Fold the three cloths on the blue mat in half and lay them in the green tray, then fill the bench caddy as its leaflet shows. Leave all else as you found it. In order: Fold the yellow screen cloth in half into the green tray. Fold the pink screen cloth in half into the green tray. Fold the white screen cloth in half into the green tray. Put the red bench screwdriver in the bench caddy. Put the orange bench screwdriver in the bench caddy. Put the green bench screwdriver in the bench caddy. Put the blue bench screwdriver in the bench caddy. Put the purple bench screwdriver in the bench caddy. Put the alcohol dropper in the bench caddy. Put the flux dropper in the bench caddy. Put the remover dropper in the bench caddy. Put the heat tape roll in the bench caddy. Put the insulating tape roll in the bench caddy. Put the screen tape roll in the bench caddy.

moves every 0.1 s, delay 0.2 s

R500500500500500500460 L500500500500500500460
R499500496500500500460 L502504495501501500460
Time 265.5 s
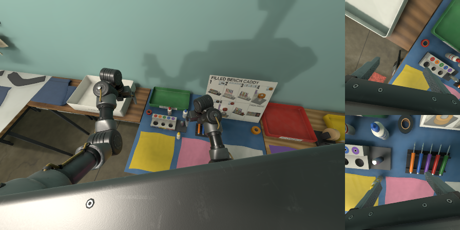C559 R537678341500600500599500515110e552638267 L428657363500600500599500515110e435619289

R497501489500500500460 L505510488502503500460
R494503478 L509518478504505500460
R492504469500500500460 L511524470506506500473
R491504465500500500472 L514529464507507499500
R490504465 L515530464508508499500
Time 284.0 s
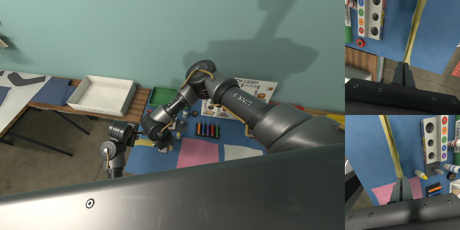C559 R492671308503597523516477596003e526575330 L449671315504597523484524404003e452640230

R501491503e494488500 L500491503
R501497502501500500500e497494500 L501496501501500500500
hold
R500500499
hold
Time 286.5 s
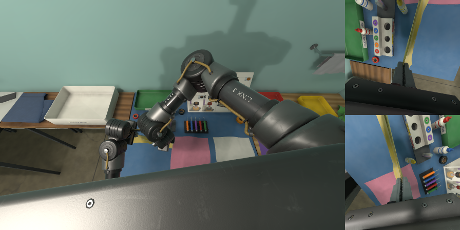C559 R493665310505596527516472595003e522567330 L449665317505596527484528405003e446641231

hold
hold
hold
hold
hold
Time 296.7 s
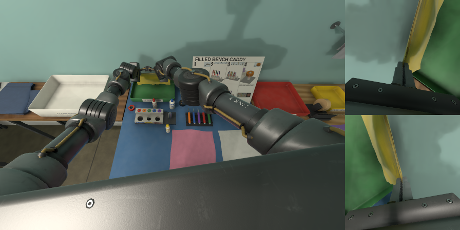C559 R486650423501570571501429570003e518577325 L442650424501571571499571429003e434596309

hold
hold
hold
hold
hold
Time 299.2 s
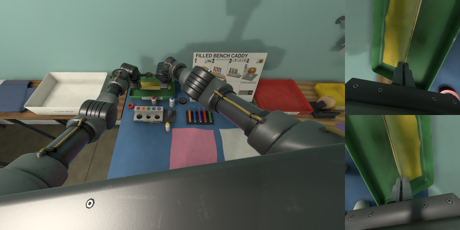C559 R487663404500593536501464593003e523578327 L443664404500593536499536407003e435596309

R499510488493500500500 L499510488493500500500
R500510489494500500500 L499509489494500500500
R500508491495500500500 L500508490495500500500
R501506493496500500500 L500505493496500500500
R501502496
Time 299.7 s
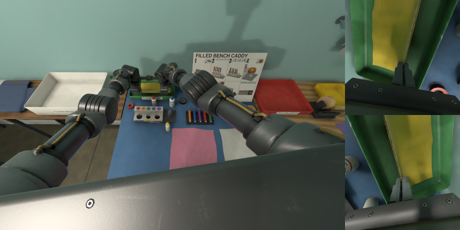C559 R487669397500597523501477597003e524583325 L443669398500597523498523403003e436590312

hold
R500500500 L500500499
hold
hold
hold
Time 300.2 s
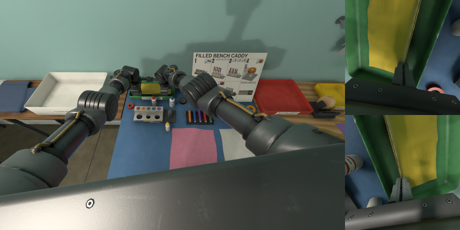C559 R487670396500598521501479598003e524583325 L443670396500598521498521402003e436589313

R501500500500500500525 L500500500500500500525
hold
hold
hold
hold
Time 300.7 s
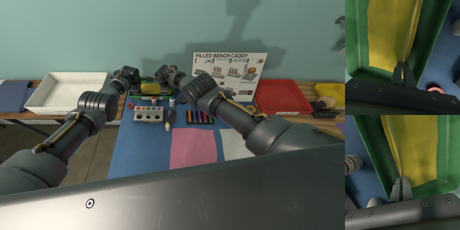C559 R487670396500598521501479598018e524583325 L443670396500598521498521402021e436589313

hold
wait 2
R499496499e505506500 L500497499
R499492498e510511500 L500493498
R500489496 L500489496
R500486494 L501485495
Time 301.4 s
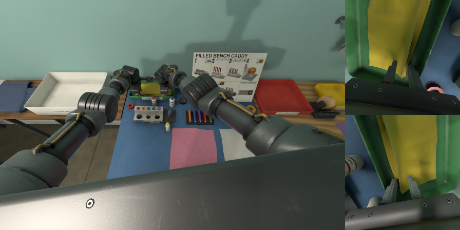C559 R487669396500598521501479598028e524584325 L443670396500598521499521402028e436590312

R501485493 L500485493501500500500
R501484493501500500500 L500485493
R500485492502500500500 L499485492502500500500
R500485493503500500500 L500484494503500500500
R500484495503500500500 L500484494503500500500
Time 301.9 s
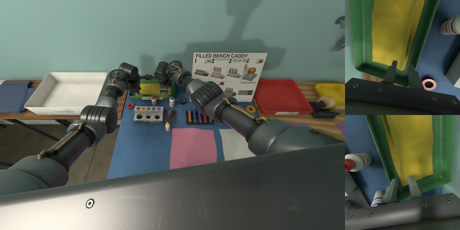C559 R487662392500597523501477597028e534594324 L443662393500597523498523403028e433602305

R500484496503500500500 L500484496503500500500
R500487497 L500487496502500500500
R500491497501500500500 L500491498
R500494499 L500496499501500500500
hold
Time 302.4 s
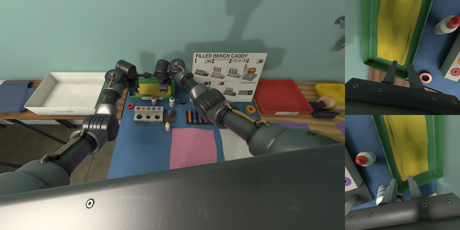C559 R487655391500596527501473596028e536599322 L443655391500596527498527404028e433607301

R500500500
L500499500
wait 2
R500499500
R500496500e500497500 L500496500e499496501
R500490500e500490500 L500490500e499490501
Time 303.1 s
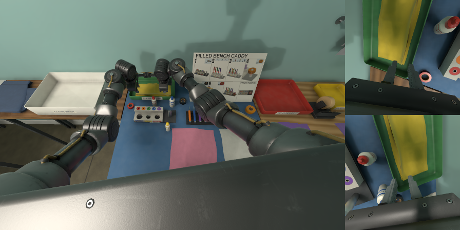C559 R487654390500596527501473596028e536599321 L443654391500596528498528404028e433608300

R500483500e501483500 L500482500e500482501
R500476499e500478500 L500476499e501478500
R500471499e500476500 L500471499e501476501
R500472499e500477500 L500473499e501476501
R501476500e500477500 L500477500e501477501
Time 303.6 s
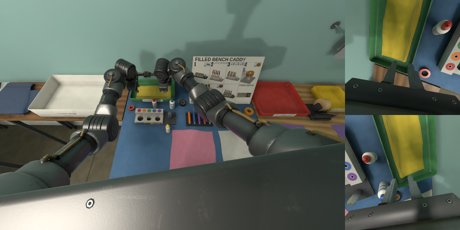C559 R487653390500596527501473596028e536600321 L443653391500596528498528404028e433609300

R500478500e500477500 L500478500e501477500
R500478501e500477500 L500477500e500477500
R500477500e500477500 L500476500e500477500
R500476499e500477500 L500477500e500477501
R500477499e500478500 L500478499e500478500
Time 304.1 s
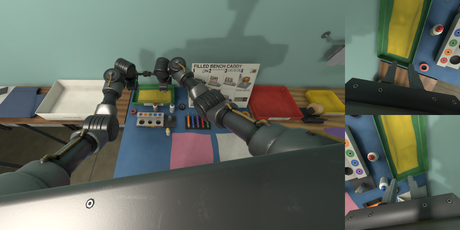C559 R487653390500596527501473596028e536600321 L443653391500596528498528404028e433609300

R500479500e501478500 L500478499e500478500
R500479500e501478500 L500479500e500478500
R500481500e501478500 L500481500e500478500
R500486500e501481500 L500487500e499481500
Re501489500 L500494500e499489500
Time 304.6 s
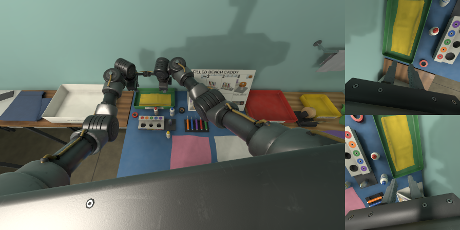C559 R487652390500596527501473596028e536600321 L443653391500596528498528404028e433609300

hold
hold
L500499500
R500499500
hold
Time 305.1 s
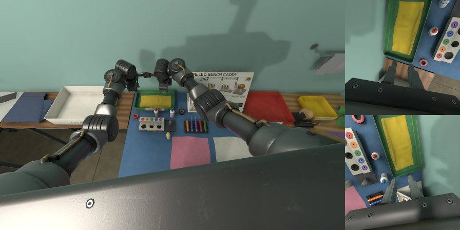C559 R487654390500596527501473596028e536599321 L443655391500596527498527404028e433608300

hold
Le494494505
Le489489509
Le487487510
Le488486510
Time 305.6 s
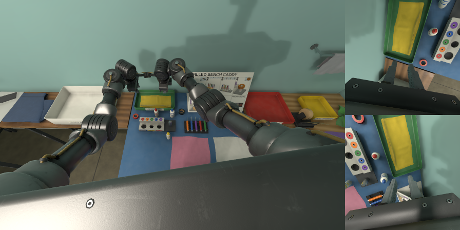C559 R487654390500596527501473596028e536599322 L443654391500596528498528404028e432607301

Le488484511
Le488482511
Le489481512
Le490480512
Le491480511
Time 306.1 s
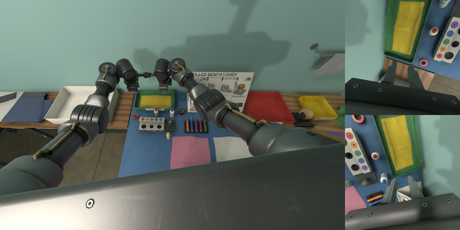C559 R487654390500596527501473596028e536599321 L443654391499596528498528404028e426600306

L500499500e492479511
Le493480510
Le494480510
Le496481509
Le496481508
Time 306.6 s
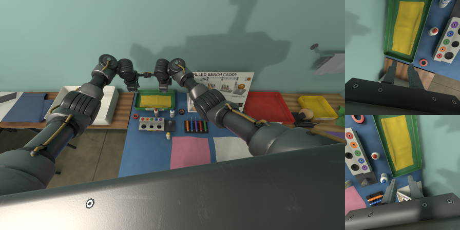C559 R487654390500596527501473596028e536599321 L443654391499596528498528404028e421590311

Le498482508
Le498482507
Le500483507
Le500484506
Le500484506
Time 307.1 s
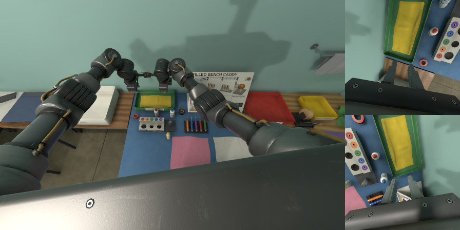C559 R487654390500596527501473596028e536599321 L443654391500596528499528404028e419581315

Le499484505
Le500484505
Le501485505
Le501486504
Re499507495
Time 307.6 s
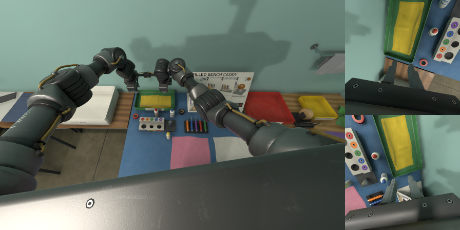C559 R487654390500596527501473596028e536599321 L443654391500596528499528404028e419573318

Re498512490
Re497515487
Re497513488
Re497512489
Re497510490
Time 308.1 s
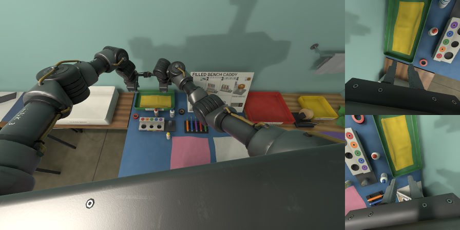C559 R487654390500596527501473596028e535604317 L443654391500596528498528404028e419569319

Re497508491 L500500500
R504501496501501500524 L503501496500500500524
R509503488 L509503489
R517506479 L517506479499500500500
R524509471499500499500 L524508470
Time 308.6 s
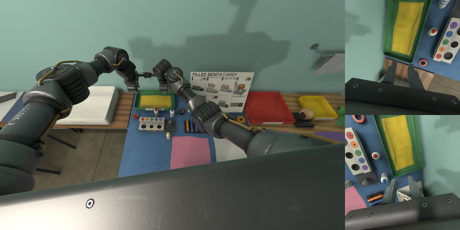C559 R488654389500596527501473596031e534608313 L444654390500596528499528404028e419569318

R529511465 L529510465499500500500e493509496
R531512463499500500500 L530511462498500499500e496508497
R530512462 L530511463e501508498
R530512462499500500500 L530511463e504513497
R529512463 L531511463499500500500
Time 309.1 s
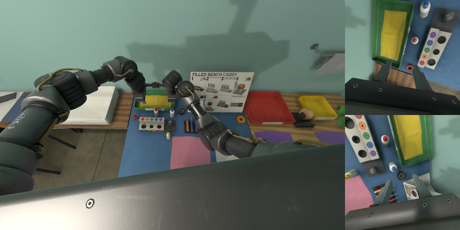C559 R501659374500596526501474596052e543623300 L457659374500597526499526403052e414574316

R529513463498500499500 L530512463498500500500
R530514462497501499500e519518462 L530513463497500500500
R529514463 L529513464
R528515463498501500500 L529514464497501500500
R528515463497501500500 L528514464497501500500e518520494
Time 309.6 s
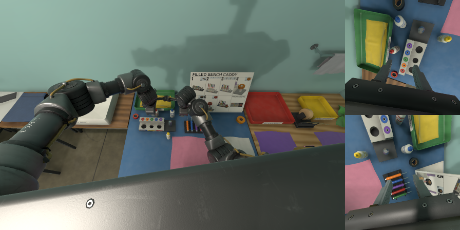C559 R516666354501597524502476597052e553635280 L472665355500597523499523403052e418581315

R528515462496501500500 L529515463497501500500
R528516462496501500500 L529516462497501500500
R527516462497501500500 L529516463497501500500
R527517462497501500500 L528516463496501500500
R526518462496501500500 L526517463496501500500
